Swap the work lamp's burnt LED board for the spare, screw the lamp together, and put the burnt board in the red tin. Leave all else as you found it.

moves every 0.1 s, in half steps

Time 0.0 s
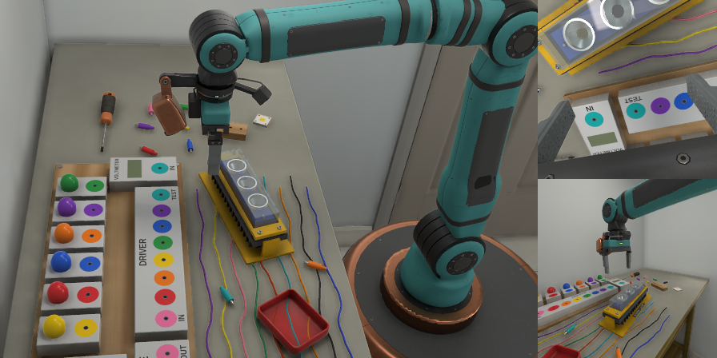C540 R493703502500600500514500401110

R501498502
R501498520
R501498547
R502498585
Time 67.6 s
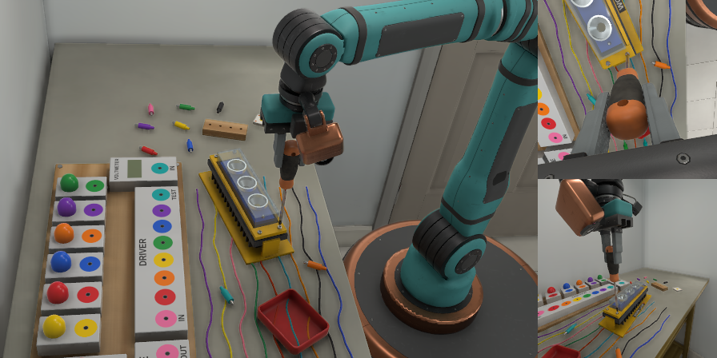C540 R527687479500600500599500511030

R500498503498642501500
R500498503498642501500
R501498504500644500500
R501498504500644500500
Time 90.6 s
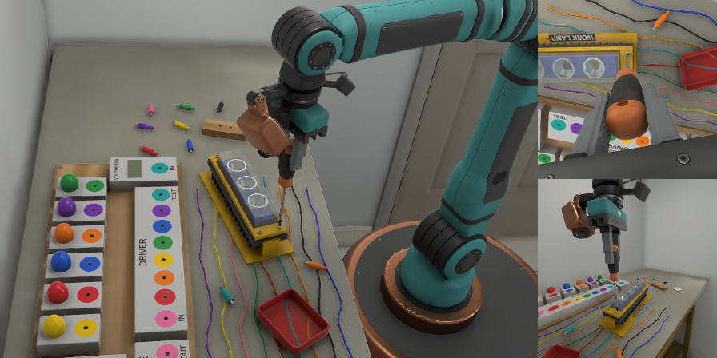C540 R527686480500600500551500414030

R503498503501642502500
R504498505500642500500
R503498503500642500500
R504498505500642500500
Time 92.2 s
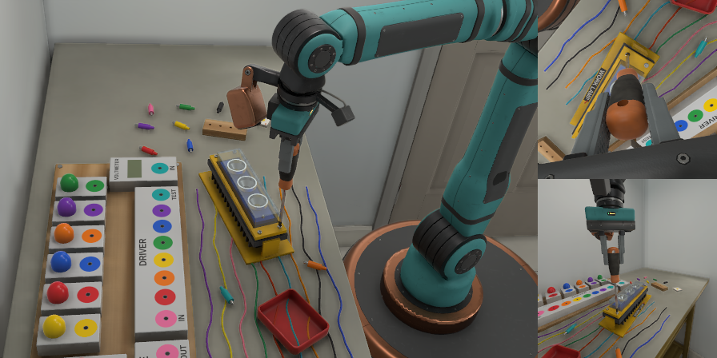C540 R527688480500600500472500404030

R501500502500368500500
R502500499500368500500
R502500499500368500500
R502500499500368500500
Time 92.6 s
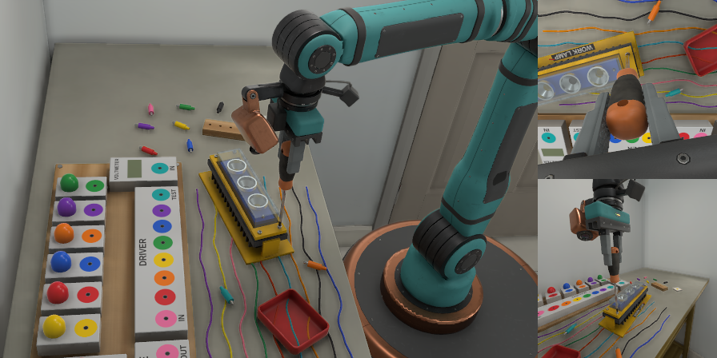C540 R527688480500600500546500411030

R503500500500368500500
R503500500500368500500
R503500500500370500500
R503500500500370500500
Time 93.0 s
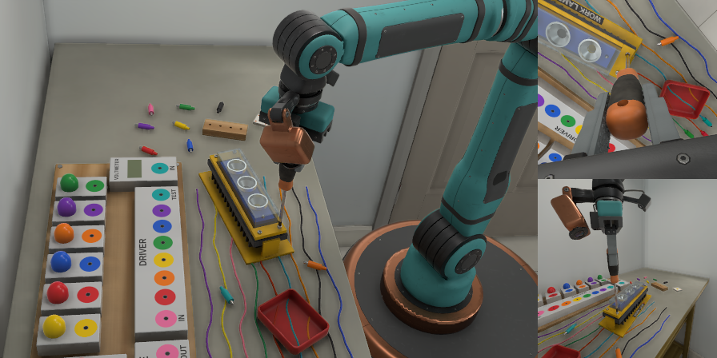C540 R527688479500600500594500467030

R503500500500370500500
R504500502500368500500
R503500503500374500500
R503500503500410500500
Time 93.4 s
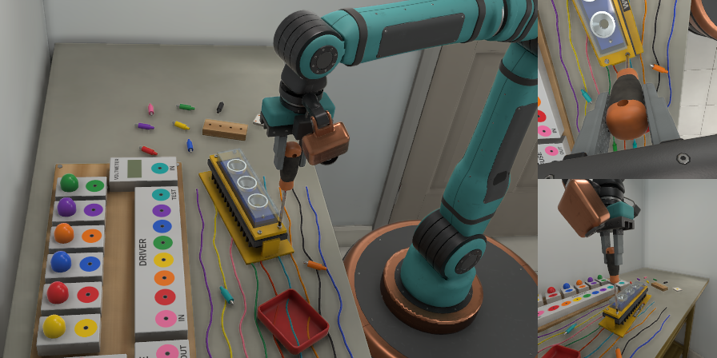C540 R527688479500600500592500540030

hold
hold
hold
R501500502501498502500
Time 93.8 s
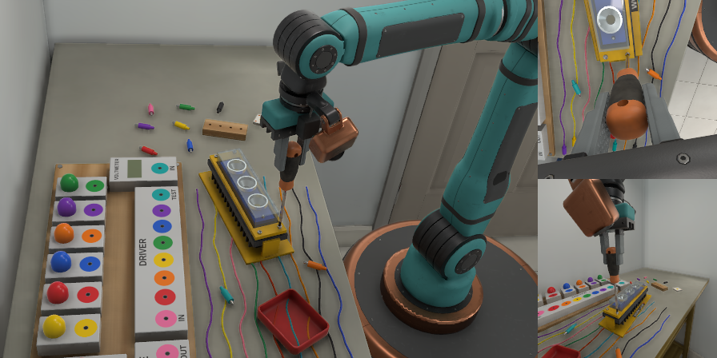C540 R527688479500600499586500550030

hold
hold
R489474496500506500500
R477454491500514500500
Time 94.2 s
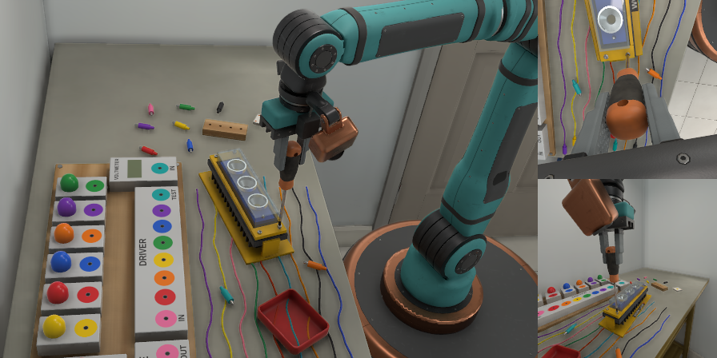C540 R527686479500600500587500549030

R454452484501526502500
R445470479501542502500
R453490482500572500500
R474496491500602500500
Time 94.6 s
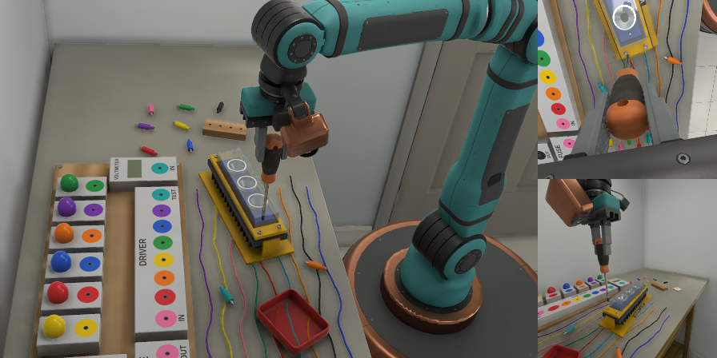C540 R518682475500600500598499522030

R492498499498624501500
R500496503500632503500
R501496504498634501500
R501496504500634500500
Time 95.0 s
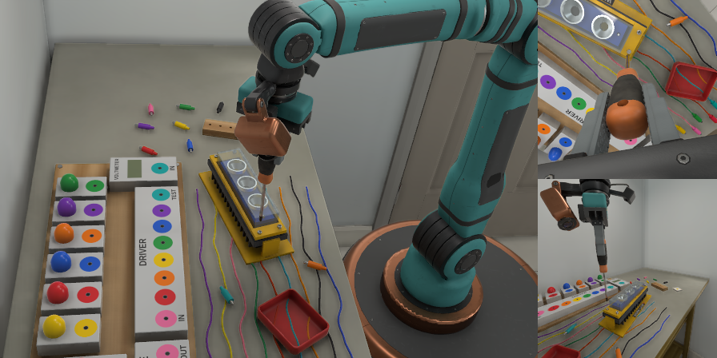C540 R518681476500600500586500449030

R501496504500634500500
R503498503500634500500
R503498503501634502500
R504498505501634502500
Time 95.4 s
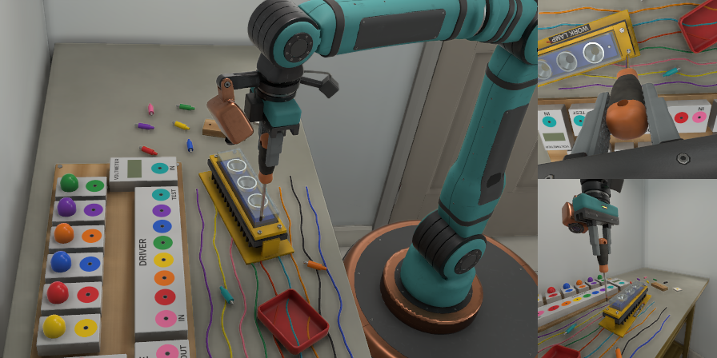C540 R518681476500600500525500403030

R504496505501634502500
R503496503498634501500
R504496502498634501500
R504498502500634500500
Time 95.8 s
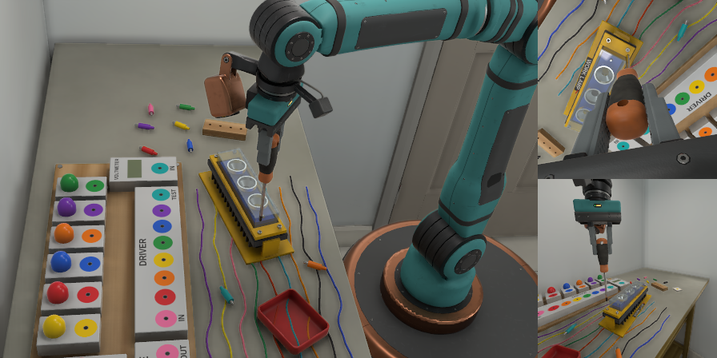C540 R518681476500600500449500414030

R504498502500634500500
R504498502500626500500
R504498502500590500500
hold
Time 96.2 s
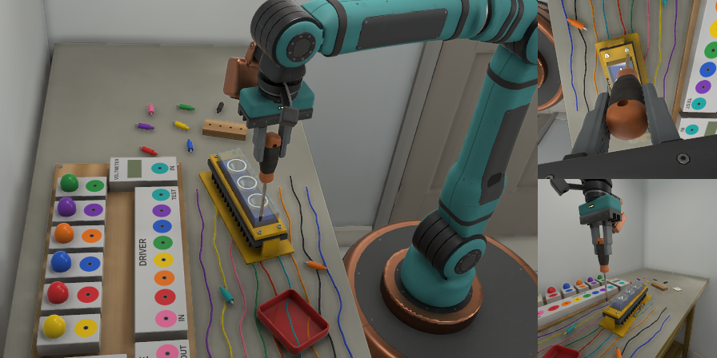C540 R518681476500600500407500463030

hold
R501496502500504500500
hold
hold
hold
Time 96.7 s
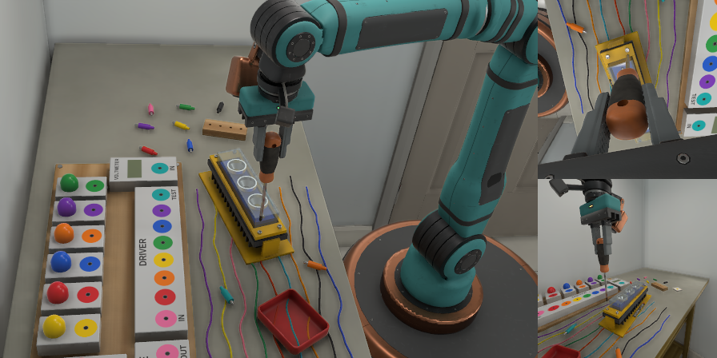C540 R518681476500600500406500467030

R503512500
R502526499
R503532497
R503528500
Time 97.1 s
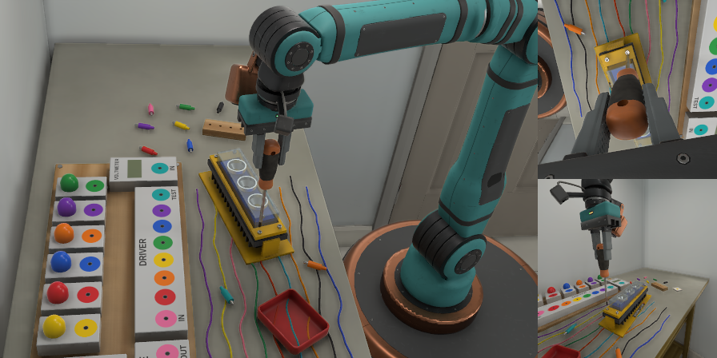C540 R518685476500600500406500467030

R503520500
R503516503
R501510502500488500500
R501504502500468500500
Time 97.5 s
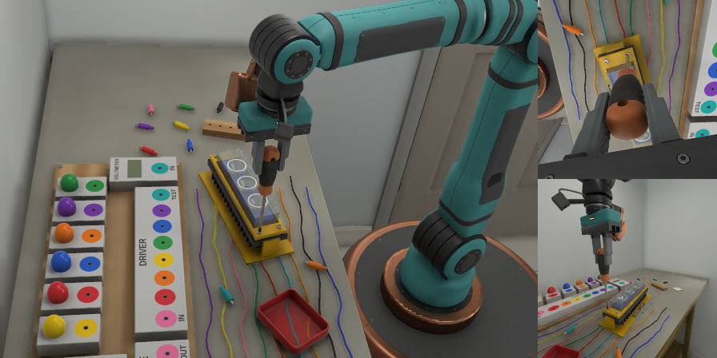C540 R518688476500600500406500466030

R500500503500430500500
R498500501500394500500
R498500501500370500500
R500500500500360500500
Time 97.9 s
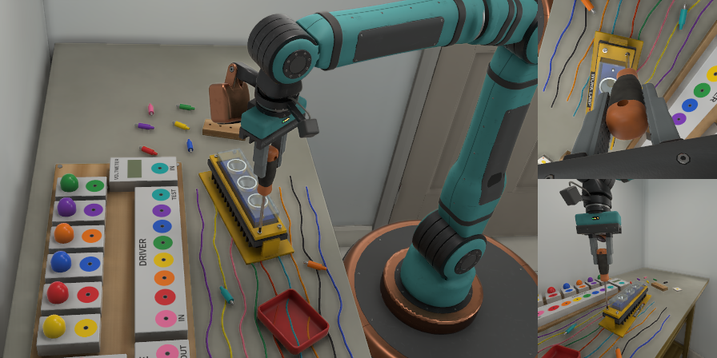C540 R518688476500600500443500418030

R500500500500358500500
R501500502500356500500
R501500502500356500500
R501500502500356500500
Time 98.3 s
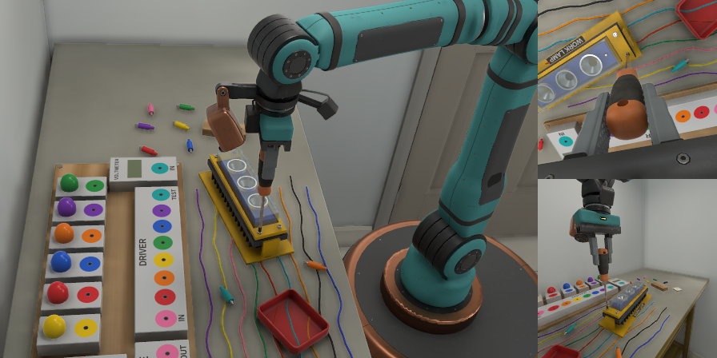C540 R518688476500600500522500402030

R501500502500356500500
R501500502500356500500
R503500500500356500500
R503500500501356502500
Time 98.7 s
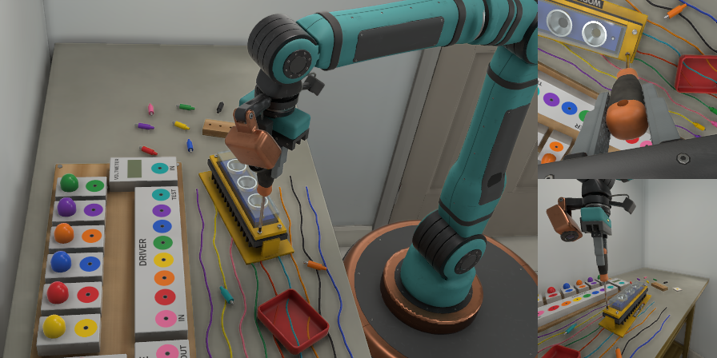C540 R518688475500600499587500451030

R503500500501356502500
R503500500503356500500
R501500502502356499500
R501500502503356500500
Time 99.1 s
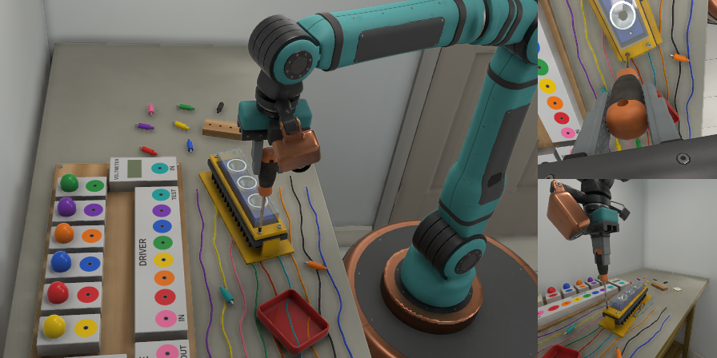C540 R518688475500600500595500531030

R503500503500356500500
R503500503501356502500
R503500503501356502500
R503500503501356502500
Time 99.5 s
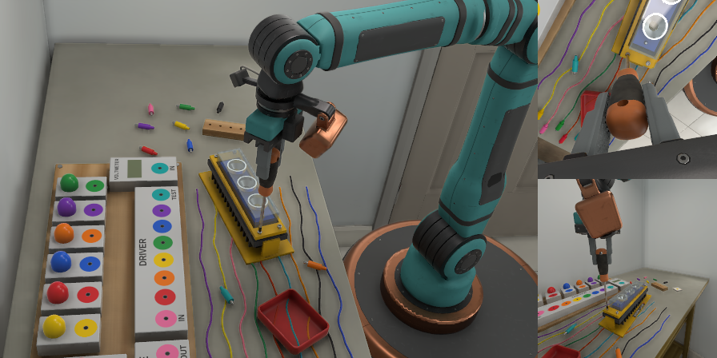C540 R518688475500600499541500591030

R503500503501358502500
R503500503501364502500
R501500502501402502500
hold
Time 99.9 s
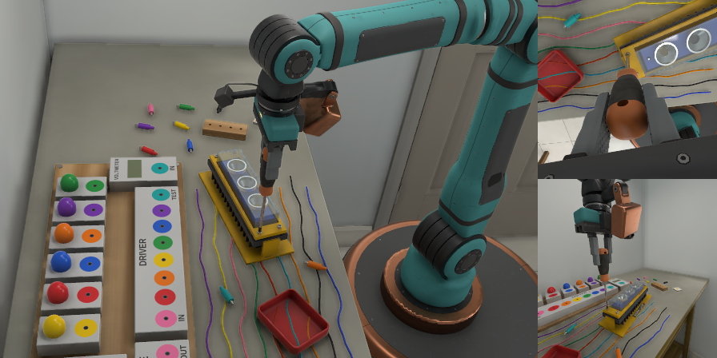C540 R519688475500600500472500596030

hold
hold
hold
R501492502498514501500
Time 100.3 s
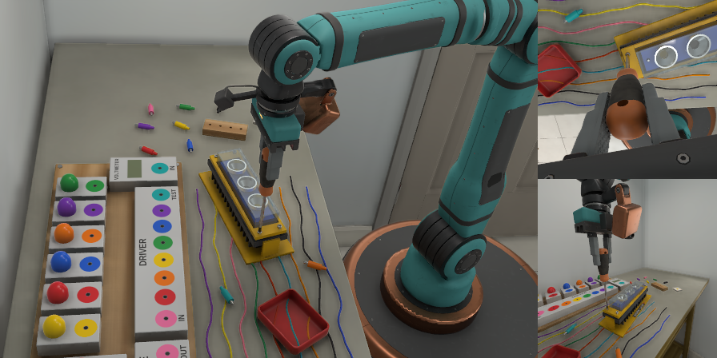C540 R519688475501600500469500595030

R501486502498534501500
R501484502500574503500
R503488500501608502500
R503494500500630500500
